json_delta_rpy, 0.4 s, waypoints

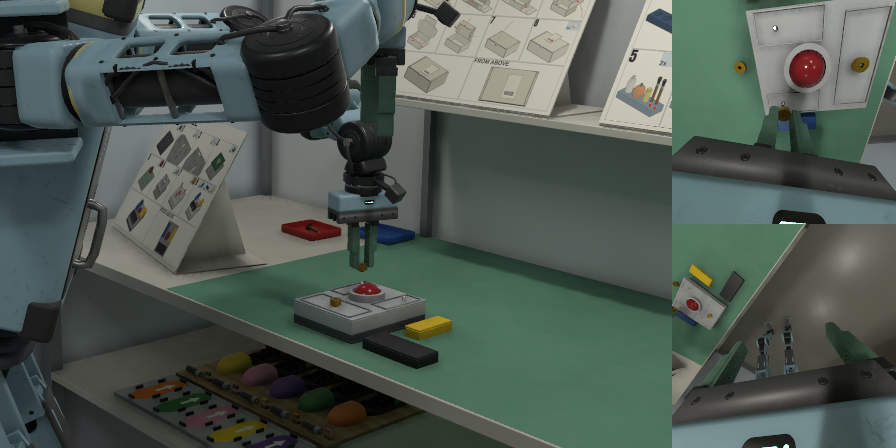R 445 -168 1172, 0 0 -100, 0 -100 0, 110. L 503 263 869, 0 1 -100, -96 -29 -1, 17. Base. Camera 210 -1503 1362, 13 96 -23, 99 -13 2

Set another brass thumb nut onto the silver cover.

{"right": {"position": {"x": 0.0, "y": 0.1, "z": -0.8}, "rotation": {"roll": -0.1, "pitch": 0.1, "yaw": 0.0}}, "left": {"position": {"x": 0.2, "y": 0.0, "z": -6.7}, "rotation": {"roll": 0.0, "pitch": 0.0, "yaw": -0.1}, "grip": 0.11}, "base": {"forward": 0.0, "left": 0.2, "turn_left": 0.0}}
